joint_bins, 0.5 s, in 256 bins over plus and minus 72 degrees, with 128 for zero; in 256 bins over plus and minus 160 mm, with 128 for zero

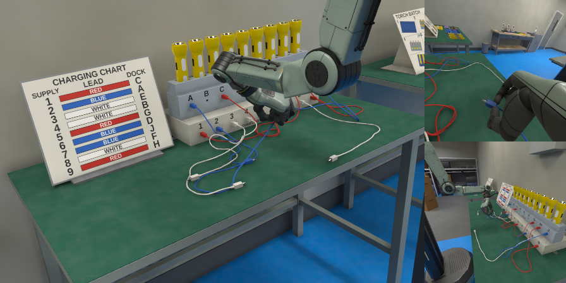R joints 9 10 79 -40 -105 145, 469 -224 101, 20 -36 -91, -87 -49 0, 1, tips 22 42 128, 25 68 130, 8 54 76, -14 52 67. Torso joints 828. Base. Camera -244 828 599, 63 -67 -40, -75 -66 -7

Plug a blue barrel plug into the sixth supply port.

138 132 123 126 135 121 0 127 126 129 128 130 129 128 128 128 128 128 128 128 128 128 128
